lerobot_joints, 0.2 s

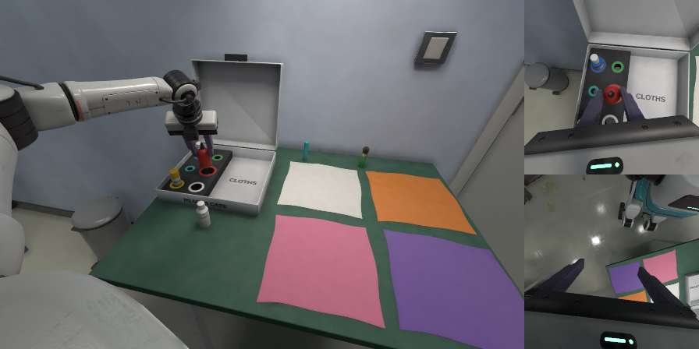R joints -10 146 44 79 146 -114 31, 345 -274 472, 0 0 -100, 0 100 0, 128. L joints 117 74 -122 82 -103 67 52, 532 601 116, 34 30 -89, 66 -76 0, 41. Torso joints 309. Base. Head 38 36. Camera 139 54 494, 64 50 -59, 61 -79 0
{"right_j1.pos": -9.9, "right_j2.pos": 146.3, "right_j3.pos": 44.4, "right_j4.pos": 79.2, "right_j5.pos": 145.9, "right_j6.pos": -114.1, "right_j7.pos": 30.9, "right_grip.pos": 100, "left_j1.pos": 117.0, "left_j2.pos": 74.2, "left_j3.pos": -122.2, "left_j4.pos": 82.4, "left_j5.pos": -103.1, "left_j6.pos": 67.5, "left_j7.pos": 51.8, "left_grip.pos": 32, "t1.pos": 309.4, "forward.pos": 0.0, "left.pos": 0.0, "turn_left.pos": 0.0, "pan.pos": 37.9, "tilt.pos": 36.0}

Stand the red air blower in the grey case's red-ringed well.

{"right_j1.pos": -9.9, "right_j2.pos": 146.2, "right_j3.pos": 44.4, "right_j4.pos": 79.5, "right_j5.pos": 145.9, "right_j6.pos": -113.9, "right_j7.pos": 31.0, "right_grip.pos": 100, "left_j1.pos": 114.1, "left_j2.pos": 73.5, "left_j3.pos": -121.3, "left_j4.pos": 81.0, "left_j5.pos": -103.5, "left_j6.pos": 65.0, "left_j7.pos": 51.8, "left_grip.pos": 30, "t1.pos": 311.1, "forward.pos": -0.2, "left.pos": 0.0, "turn_left.pos": 0.0, "pan.pos": 37.8, "tilt.pos": 35.9}
